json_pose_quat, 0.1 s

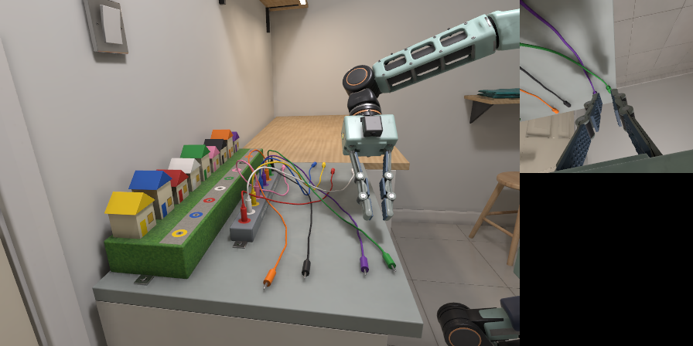R 471 131 65, -6 70 -71, -100 -9 0, 21. Base. Camera 559 659 303, 21 -93 -31, -98 -21 -5
{"arm": {"position": [0.471, 0.131, 0.065], "rotation": [0.259, -0.682, 0.625, 0.280], "gripper": 0.021}, "base": [0.000, 0.000, 0.000]}

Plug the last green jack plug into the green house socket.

{"arm": {"position": [0.471, 0.133, 0.055], "rotation": [0.260, -0.679, 0.627, 0.280]}}
